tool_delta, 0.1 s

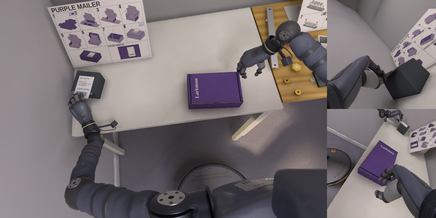R 301 825 445, 19 97 -14, -98 19 0, 30, tips 15 24 124, 21 69 125, 4 70 125, -12 70 122, -28 73 109. L -455 870 392, -45 35 82, 8 93 -35, 0, tips 15 -39 124, 20 -51 126, 4 -51 124, -12 -47 122, -28 -49 109. Base. Camera 1772, -8 94 34, 100 8 0

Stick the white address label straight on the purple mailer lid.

R500500500500500500501t500500500i500500500m500501500r500500500l500500500 L500500499501500500500t501486494i500506497m500502499r500500500l500501500 B500500500
